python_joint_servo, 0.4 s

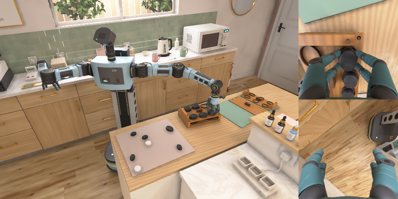R joints 98 26 84 116 83 89 -52, 78 -591 182, 0 0 -100, 0 100 0, 112, tips 19 -66 131, 19 66 131, -19 66 131, -19 -66 131. L joints 93 106 -107 47 -81 79 -35, 146 780 86, 0 0 -100, 91 42 0, 30, tips 18 23 131, 19 -23 130, -19 -24 131, -19 23 131. Torso joints 682. Base. Camera 1302 514 916, -83 -16 -54, -16 99 -4
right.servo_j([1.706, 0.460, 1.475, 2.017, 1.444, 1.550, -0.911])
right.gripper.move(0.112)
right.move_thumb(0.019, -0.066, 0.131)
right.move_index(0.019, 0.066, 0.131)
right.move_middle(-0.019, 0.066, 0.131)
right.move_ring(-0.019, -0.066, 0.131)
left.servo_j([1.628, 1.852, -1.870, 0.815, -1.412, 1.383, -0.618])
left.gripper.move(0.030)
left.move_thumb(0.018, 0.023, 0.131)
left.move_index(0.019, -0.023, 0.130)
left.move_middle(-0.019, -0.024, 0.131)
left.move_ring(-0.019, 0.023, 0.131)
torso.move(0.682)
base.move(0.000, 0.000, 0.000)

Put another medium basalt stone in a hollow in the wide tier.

left.servo_j([1.630, 1.849, -1.878, 0.811, -1.405, 1.379, -0.620])
left.gripper.move(0.038)
left.move_thumb(0.019, 0.027, 0.131)
left.move_index(0.019, -0.028, 0.131)
left.move_middle(-0.019, -0.029, 0.131)
left.move_ring(-0.019, 0.028, 0.131)
